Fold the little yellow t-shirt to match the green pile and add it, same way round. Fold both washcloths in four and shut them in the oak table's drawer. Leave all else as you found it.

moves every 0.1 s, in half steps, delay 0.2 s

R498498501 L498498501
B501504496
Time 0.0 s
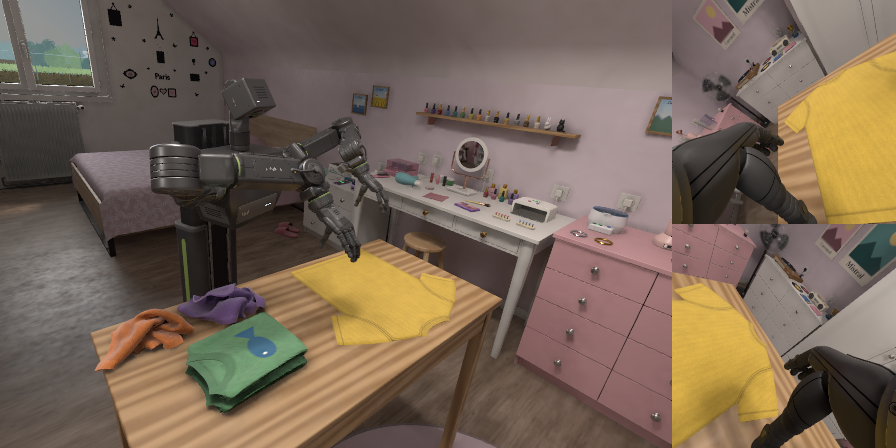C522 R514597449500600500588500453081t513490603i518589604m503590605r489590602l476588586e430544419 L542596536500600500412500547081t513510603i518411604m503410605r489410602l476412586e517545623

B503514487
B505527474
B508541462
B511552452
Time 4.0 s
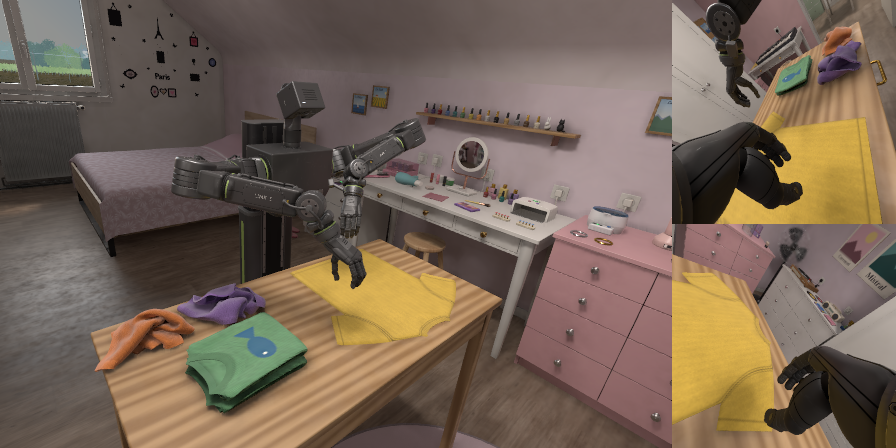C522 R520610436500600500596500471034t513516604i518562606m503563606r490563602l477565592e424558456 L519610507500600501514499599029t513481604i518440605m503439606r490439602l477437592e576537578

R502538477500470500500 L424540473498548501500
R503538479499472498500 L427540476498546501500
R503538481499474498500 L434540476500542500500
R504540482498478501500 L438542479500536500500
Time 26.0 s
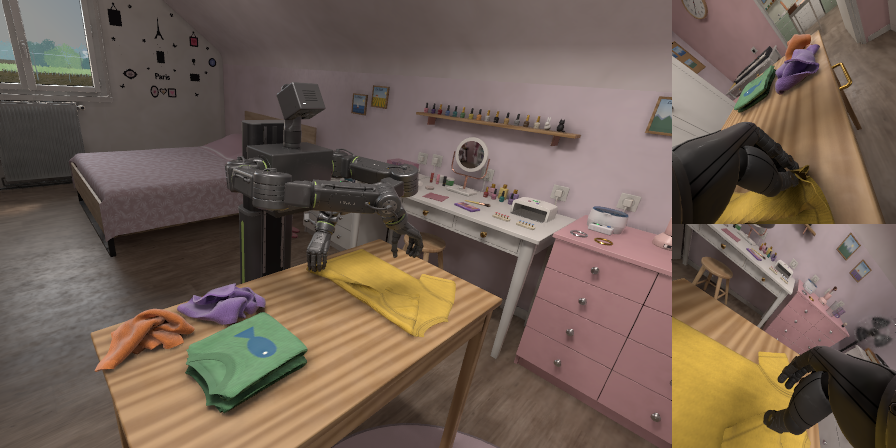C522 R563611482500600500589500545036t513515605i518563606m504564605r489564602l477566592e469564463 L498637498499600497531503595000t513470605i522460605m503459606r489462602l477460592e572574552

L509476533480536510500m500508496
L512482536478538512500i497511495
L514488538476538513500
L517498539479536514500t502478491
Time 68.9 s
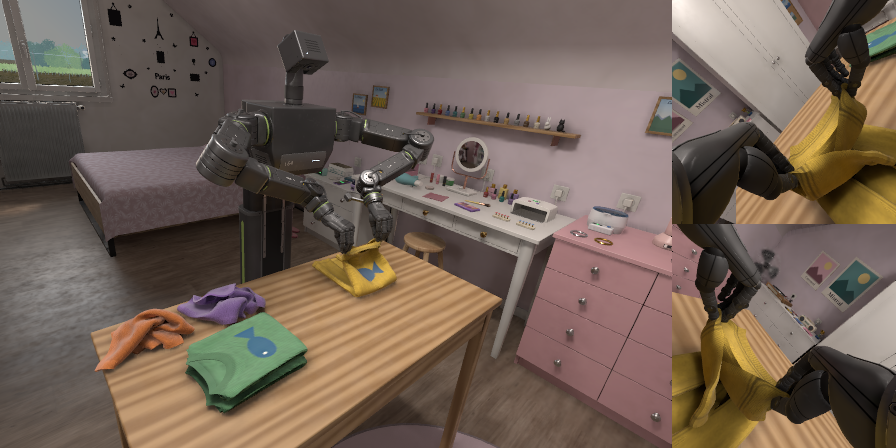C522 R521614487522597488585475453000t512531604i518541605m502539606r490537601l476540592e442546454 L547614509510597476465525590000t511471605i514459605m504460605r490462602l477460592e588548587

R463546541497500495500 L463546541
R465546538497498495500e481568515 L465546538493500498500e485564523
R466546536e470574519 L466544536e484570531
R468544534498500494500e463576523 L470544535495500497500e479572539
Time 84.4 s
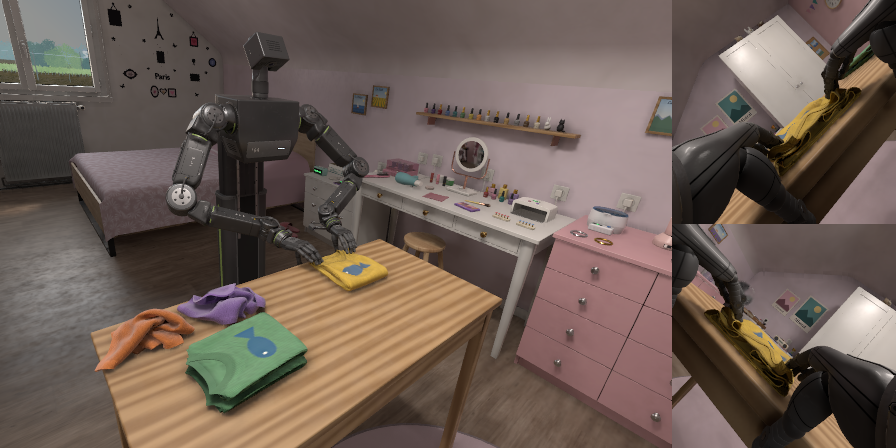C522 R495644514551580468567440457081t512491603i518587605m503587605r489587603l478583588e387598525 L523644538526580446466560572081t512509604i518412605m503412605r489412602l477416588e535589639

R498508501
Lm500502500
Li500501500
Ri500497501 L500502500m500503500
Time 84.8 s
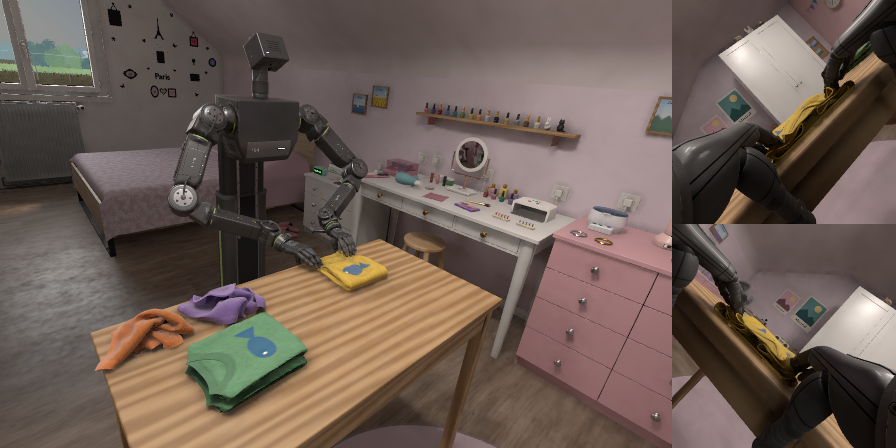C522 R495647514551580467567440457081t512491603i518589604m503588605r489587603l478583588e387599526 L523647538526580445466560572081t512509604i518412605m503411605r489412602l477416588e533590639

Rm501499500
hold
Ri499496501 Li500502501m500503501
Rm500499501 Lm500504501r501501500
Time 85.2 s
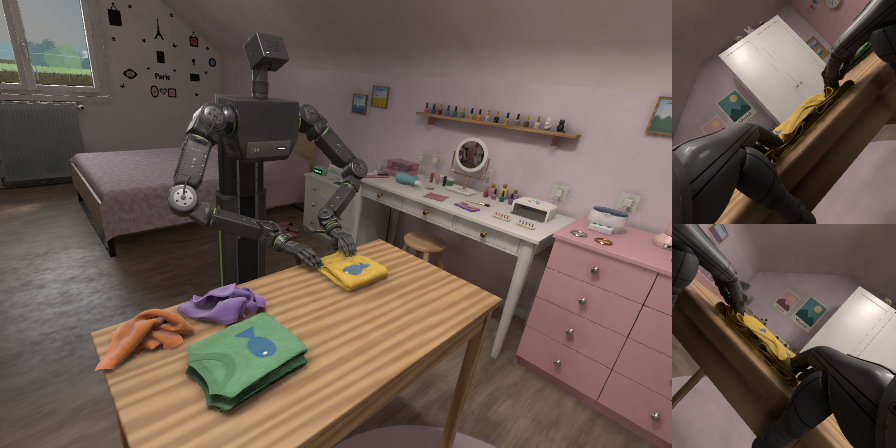C522 R495647514551580467567439457081t512491603i518589604m504588605r489587603l478583588e387599526 L523647538526580445466561572081t512509604i518412604m503411605r489412602l477415588e533590638

Ri499495501
Ri499494502 Ll500498499
Ri499493502m500498500
Rt500503501i500491503m500499500l499498501 Lt500497501i500502501r500502500l500502501
R499500502t500511501i500488502m500494500r500494500l499493503 L497500503t500491501i500507501m500508500r500507500l500507503
R497498505t500515501i500494501m500489500r500489500l500488504 L495498503t500486500i500512500m500513500r500512500l500509504
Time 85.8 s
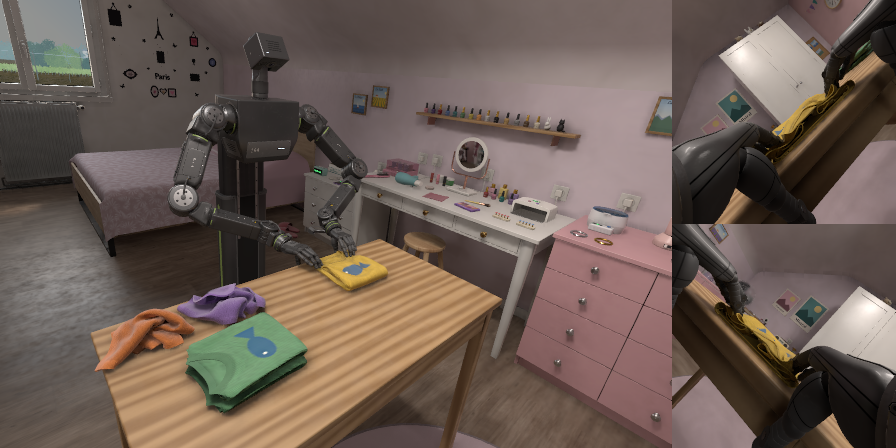C522 R495647514551580467567439457081t512491603i517588604m503588605r489587603l477584588e387599526 L523647538526580445466561572081t512509604i518412605m503411605r490412602l477414587e533590638

R495498505t500513500i500499500m500488500r500489500l500488502 L493498504i500512500r500512500l500507503
R496498507t500511500m500488500r500489500l500496500 L493498506t500491499i500513500m500513500r500512500l500508502
R496496507t500505500m500488500r500489500 L493498506t500494500i500498501m500500501r500512500l500509501
R496496507t500507500m500499500r500489500l499499499 L492498508t500492500m500499500r500510500
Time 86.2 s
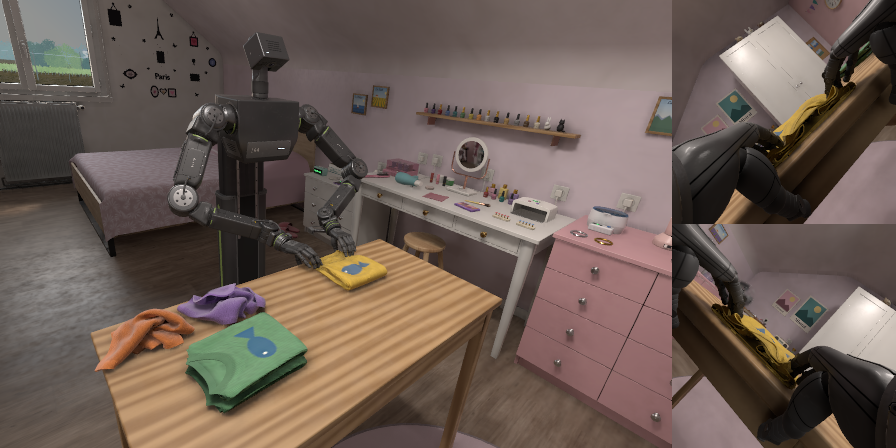C522 R495646514551579467567439457067t512504605i517585605m503582605r489578603l478571593e387599526 L523646538526579445466561572065t512496605i518419605m503418605r490422602l477422591e533590639

R496496507t500506500i500495501r500504500l500508499 L491498506t500496500i500505500m500501500r499500500l500498500
R496496509t500499500i500498501m501500500r500504500l500506499 L491496506t501492500i500511500m501505500r500498500
R496494509t500498500i500493500m501492500r500497499l500496500 L493494504t500498500i500502500m501503500r500503500l500503500
R496492509i500488500m500488500r500496499l500494500 L491494506t500501500i500504500m500508500l500505500
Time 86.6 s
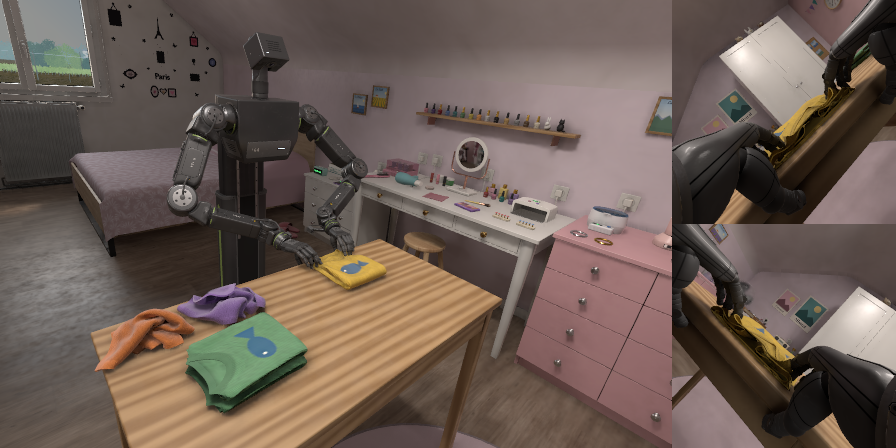C522 R494646515551580467567440457058t512512605i518586605m503580605r489568603l477571592e387599526 L522646539526580445466561572058t512489604i518418606m503418605r490430602l477430592e534590639

R494492508m500488500r500495500l500494500 L491494506i500509500m500512500r500505500
R494494508t500499500i500488500m500490500r500498500l500498500 L491494505t500502500i500512500m500512500r500504500l500502500
R494496508i500488500m500495500l500498500 L493494504t500501500i500507500r500499500l500499500
R496496507i500494500m500495500r500498500 L493496504t500492500i500501500m500501500l500497500
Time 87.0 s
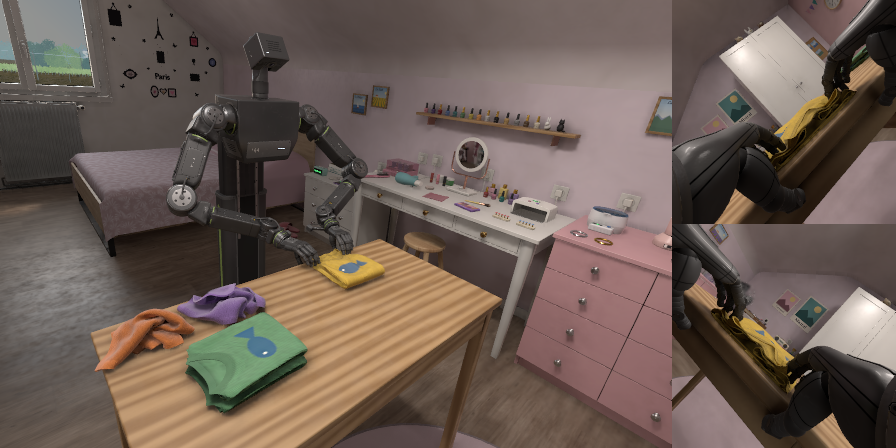C522 R494645516551580467567440457052t512510605i517577605m503572606r489567602l477569591e386599526 L521645540526580446466560572052t513488604i518424605m503424605r489432602l477432592e534590640

R496496507i500495500 L493496506t500498500i500503500m500503500r500501500l500501500
R496496507i500495500 L493496506t500498500i500505500m500505500
R496496507 Li500505500m500505500
Ri500495500 L497496503i500505500m500505500
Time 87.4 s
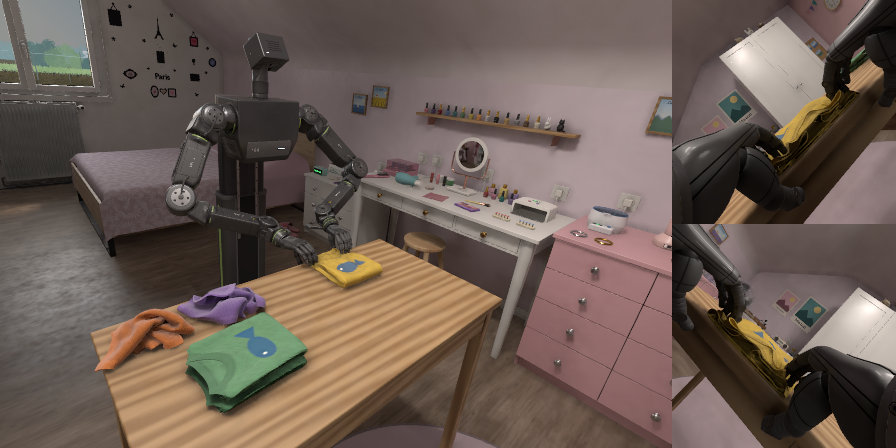C522 R493644517551580467567440457047t512509605i517571605m503567606r490565602l477567592e385599526 L520644540526580446466560572044t513485604i518429605m503428605r489432602l476430592e534590640

Rt500501500i500499500r500499500l500499500 Lt500499500i500501500m500501500r500502500l500502500
Rt501508499i500497500m500497499r500497500l500496500 Lt501492499i500504499m500502499r500502500
Rt500503500i500497500m500499500r500501500l500500501 Lt500501500i500503500m500504500r500500499l501500500
Rt500504500m500497500r500497500l500497500 Lt500497500m500503500r500503500l500502500
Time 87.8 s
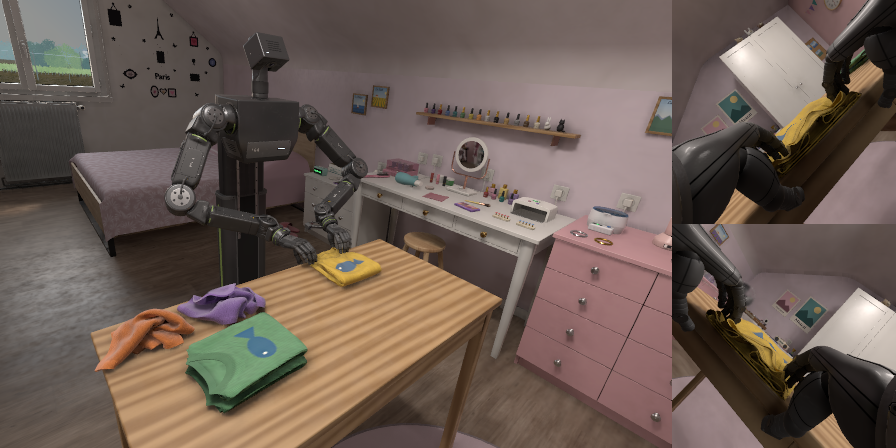C522 R493644518551580467567440457045t512509605i517569605m503566606r490565602l477567591e385599526 L519644541526580446466560572041t512486604i518433605m503431606r489435602l476433592e534590641

Rt500500501i500499500m501500500r500502500l500502500 Lt500504500m500504500r500499500l500499500
Rt500502500i500499500m500499500r500499500l500499500 Lm500504499l500499500
Ri500498500m500497500r500498500l500499500 Lt500499500i500502500m500503499r500501500l500501500
R499500502497500497500t500505500i500495500m500494500r500495500l500495500 L497500503498500499500t500496501i500506500m500506500r500505500l500504500
R498498507496500493500t500505500r500495500 L493500506493500496500t500496500
R494498510493500489500t500505500i500495500m500493499r500495500l500495500 L491500506488500495500t500496500r500505500l500505500
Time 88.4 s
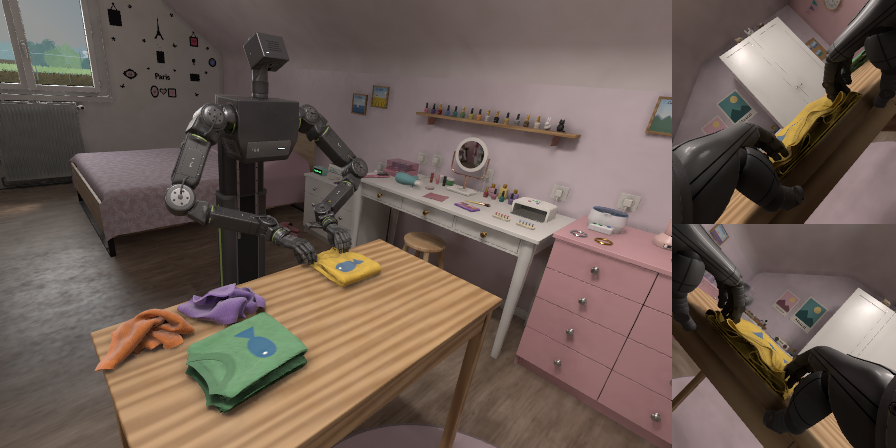C522 R493644518551580468567440457039t513515605i517569605m503565606r490563602l477565592e385599526 L519643541526580446466560572039t513485604i518434606m503433605r489436602l477434592e534590641

R494498510493500489500t500505500i500495500m500493499r500495500l500495500 L490500509486500493500t500495500i500506500m500506500r500505500l500505500
R494498510492500488500t500504500i500494500m500493499r500495500l500495500 L489498507486500493500i500507499m500507499r500505500l500505500e492506500
R494498508492500488500t500504500i500494500m500494500r500495500l500495500 L491498506486500493500t500496500i500507499r500505500l500505500
R494498508492500488500t500504500i500494500m500494500r500495500l500494500 L491498506488500495500t500496500i500507499m500507499r500505500l500505500
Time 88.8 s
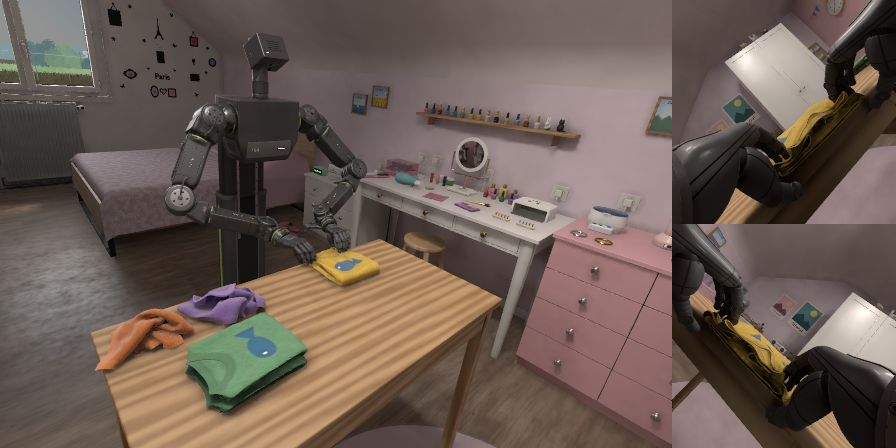C522 R493643519554577465564436459029t513520605i517565606m503560606r490557602l477559592e384600528 L519643541528576442467565569030t513480604i518438606m503436606r489442602l477440592e533591642

R494496508492500488500t500504500i500493500m500494500r500495500l500494500 L491498506488500495500t500496500m500506500r500505500l500506500
R496496509492500488500t500505500i500493500m500493499r500495500l500494500 L491496506488500495500t500496500i500505500m500506500r500505500l501506500
R496496509493500489500t500505500i500492499m501493499r500495500l501494500 L491496506488500495500t499496500i500505500m500506500r500505500l501506500
R496494507493500489500t500505500i500492499m501493499r500495500l501494500 L491494506488500495500t499495500i500505500m501507499r500506500l500506500
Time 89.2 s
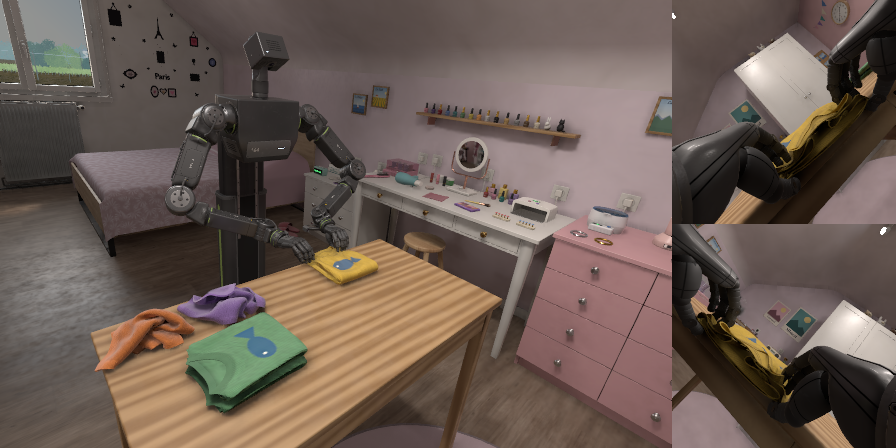C522 R492643519559571462560430461020t513525605i517560606m503555606r490551602l476552592e383601530 L518643542530571437469570564020t513475605i518444605m503442606r489448602l476446592e532592642

R496494507493500489500t500505500i500492499m500493499r500495500l500494500 L493494504488500495500t500495500i500506500m501507499r500506500l500506500
Rt500506499m500493499r500494500l500494500 L493496504t500495500i500507500m500507499r500506500l500506500
R497498505497500495500t499507499i500493499m500493499r500494500l500495500 Lt500494499i500507499m500507499r500506499l500506500
Rt499507499i500493499m500493499r500495500 L497498503498500499500t500493499i500508499m500507499r500507499l500505500
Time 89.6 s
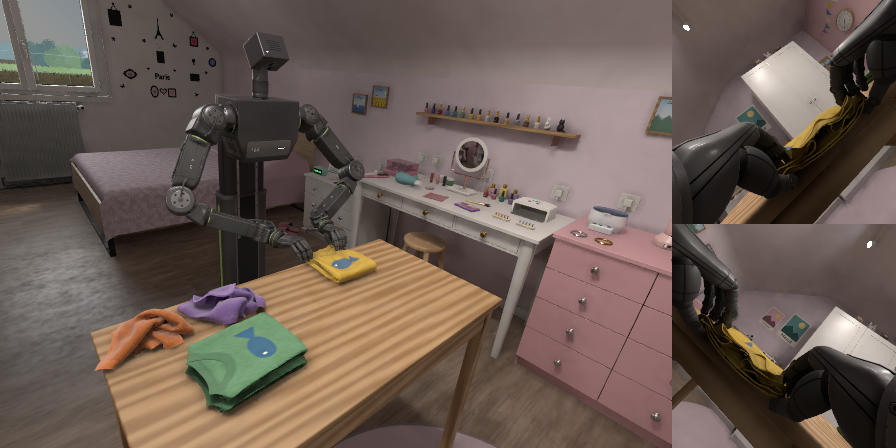C522 R492642521563566460556425464009t513529605i518553606m503549606r489545602l477545592e383602531 L517642543532566432471575560011t513471605i518448606m503447606r489454603l477454592e530593642

Rt500504499i500492499m500496498 Li500509499m500507499
Rt500506499i500495499m501495498r500500499l500501500 Lt500498499i500508499m500508499r501505499
R498500501t501513496i499491497m501493497l500501500 Lt500494498i499506498m500504498r501503499l501499499
Rt501519493i499489496m501491496 Lt501486496i499510497m501506497l500500499
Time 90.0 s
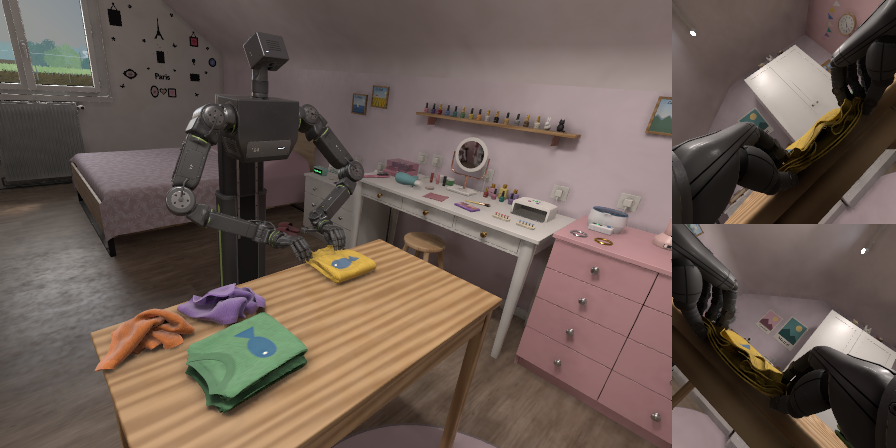C522 R492641521565564459554423465006t513531606i518551607m502547607r489539603l477540592e383602531 L516641543533564431472577558006t513470606i518451607m503451607r488458603l476460592e530593642

Rt501521492i499487495m501490496r500500501 Lt502478493i499512496m501507496
Lt502476491i499512495m501508496
Rr500499500 Li498513495r501503499
hold
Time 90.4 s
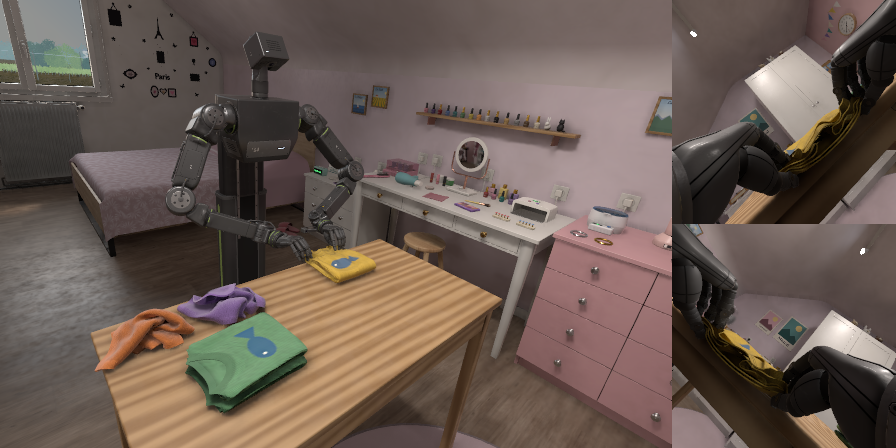C522 R492641521565564459554423465003t513533605i518551607m503547607r489540602l477541592e383602531 L516641543533564431472577558005t513470606i518454607m503452607r489459603l477460591e530593642

Lt502479492
Lr501505498
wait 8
R499492502 L499492502
R499482502501500502500 L499484502502500501500
R499472502503500503500 L499472502505500503500
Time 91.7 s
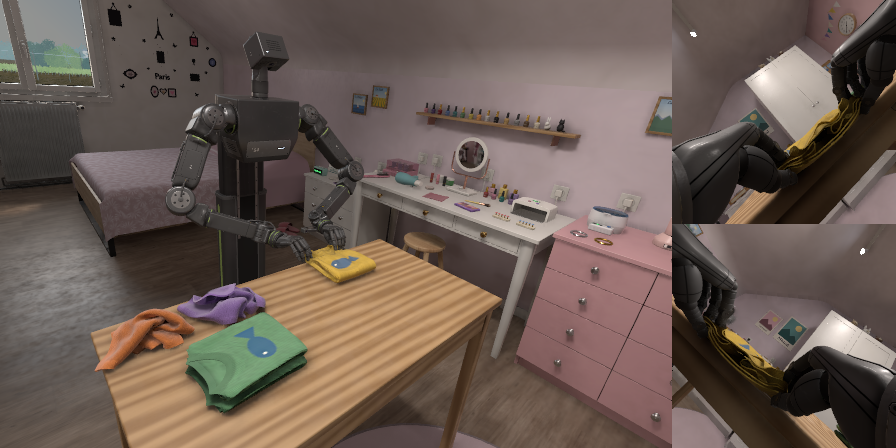C522 R492641521565564458554423465003t513534605i518551607m503548608r489539602l477541592e383602531 L516641543533564431473577558003t512468605i517452607m503452607r488459603l476460591e530593642

R498464501503500505500 L499464502507500502500
R498458501505498509500 L498456501507502504500
R500454500505498511500e493482475 L500454500509502504500
R501450498507498511500e499480471 L501452498512502505500
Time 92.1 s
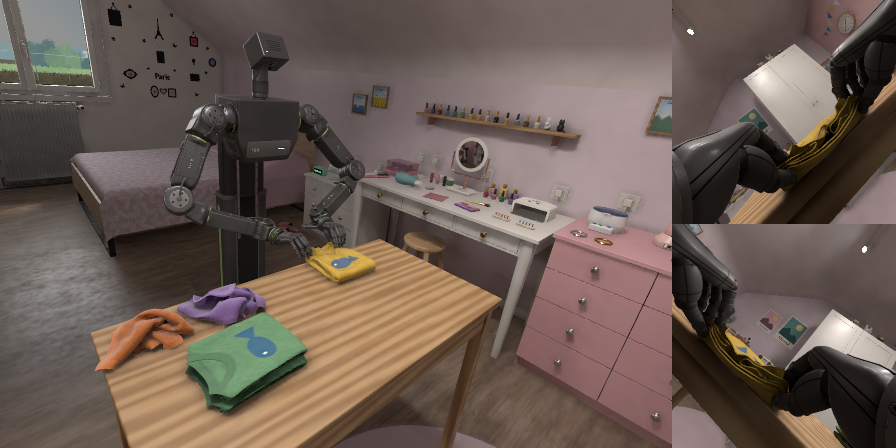C522 R491638521564565459555424464003t513534605i518550606m503547608r489539602l477541592e381601531 L516638543533566432472575559003t513467605i517452607m503452606r489461603l476460591e531592643

R503450497508498512500e502478468 L503452495512502507500
R505450497508498512500 L505450495512502507500
R507452494508498512500 L506450492512500507500
R507454494508498512500 L506454492514500505500e525468491
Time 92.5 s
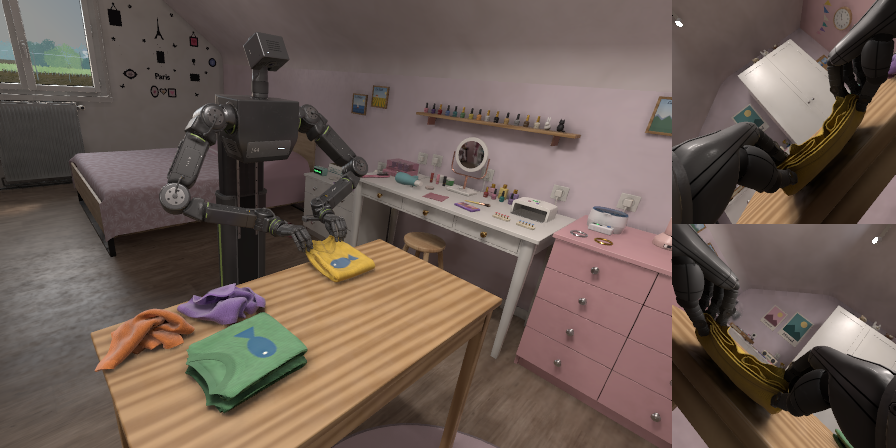C522 R492631521560571462560429462003t513534605i518550606m503547608r489539602l477541592e380598527 L516631543530571436470571564003t513467605i517452607m503452606r489461603l476460591e535588645

R508456492508500512500 L506458492514500505500
R508462490507500511500 L508462492512502505500
R510466489507500511500 L508466492510502506500
R508470492505498509500 L508470490510502506500
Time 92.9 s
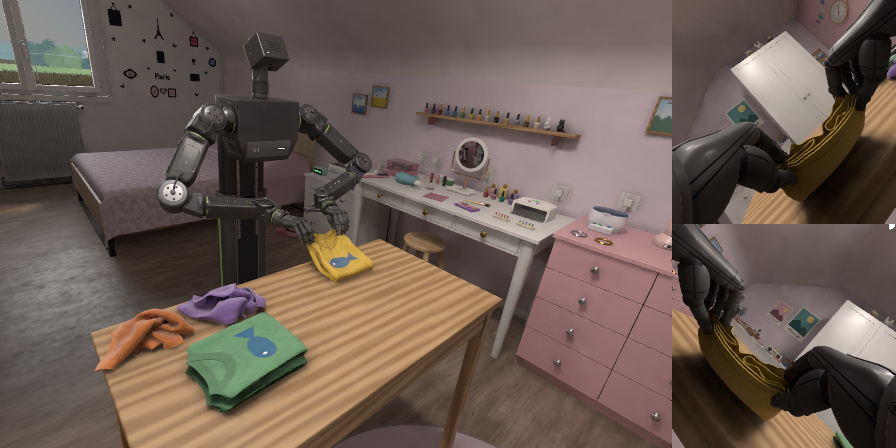C522 R493624520555576466565435460003t513533605i518550606m503547608r489539602l477541592e381595522 L517624541528576441468565569003t513467605i517452607m503452606r489461603l476460591e538584644

R507476494504498507500 L506476492
R503484497 L503484495505500503500
L501490498502500501500
R500496500
